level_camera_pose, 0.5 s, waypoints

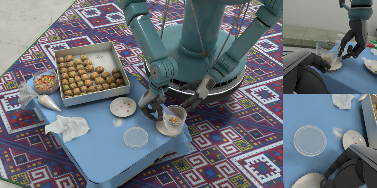R 70 814 668, 43 89 -16, -84 45 31, 1, tips 15 35 124, 16 59 125, 6 44 75. L 169 813 767, -77 63 10, 12 -1 99, 92, tips 15 6 125, 21 -101 125, 4 -100 125. Camera 851, 1 72 70, 100 -2 0
R517704417543589484416545531001t500500500i500500500m500500500 L542703442423563510512499599092t500500500i500500500m500500500

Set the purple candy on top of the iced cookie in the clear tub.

R518704416542589485416545531001i499500500 L542703442423563510513499599092t499499500i500501500
